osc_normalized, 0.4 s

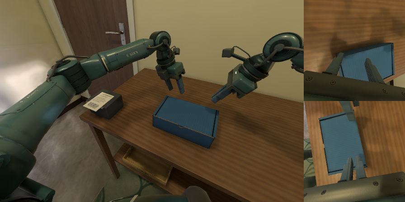R 518 -89 149, 11 42 -90, 98 -18 4, 8. L 575 61 122, 10 -37 -92, -54 -80 26, 57. Base. Head 18 39. Camera 111 26 420, 74 23 -63, 30 -95 0

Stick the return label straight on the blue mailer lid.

[0.144, -0.146, 0.068, 0.160, -0.020, 0.003, 0.83, -0.258, 0.315, 0.056, 0.120, -0.323, -0.295, 0.10, 0.000, 0.000, 0.000, 0.000, 0.000]
